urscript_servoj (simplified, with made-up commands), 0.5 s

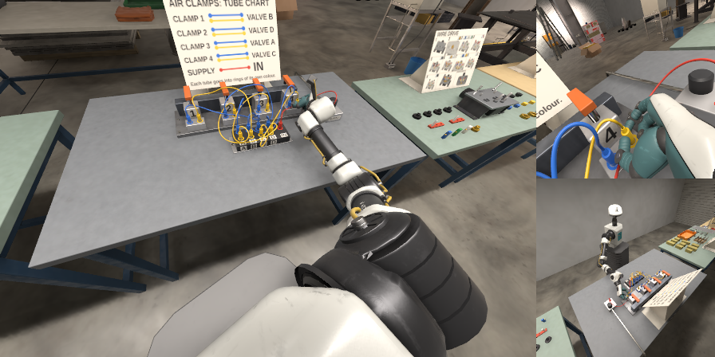R joints 23 47 79 15 -40 102, 605 -607 54, 82 18 -55, 22 -98 0, 1, tips 18 36 105, 19 58 108, 6 45 63, -10 43 56, -22 42 51. Torso joints 266. Base. Camera 100 -50 504, 44 -38 -82, -59 -80 6
servoj([0.3935, 0.8145, 1.3709, 0.2535, -0.6987, 1.7747])
rq_move(253)
set_thumb([0.018, 0.036, 0.105])
set_index([0.019, 0.058, 0.108])
set_middle([0.006, 0.045, 0.063])
set_ring([-0.010, 0.043, 0.056])
set_little([-0.022, 0.042, 0.051])
set_torso([0.266])
set_base([0.000, 0.000, 0.0000])

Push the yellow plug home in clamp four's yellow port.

servoj([0.3929, 0.8168, 1.3770, 0.2593, -0.7140, 1.7770])
rq_move(255)
set_thumb([0.019, 0.052, 0.095])
set_index([0.023, 0.039, 0.094])
set_middle([0.007, 0.045, 0.063])
set_base([0.000, 0.000, -0.0001])
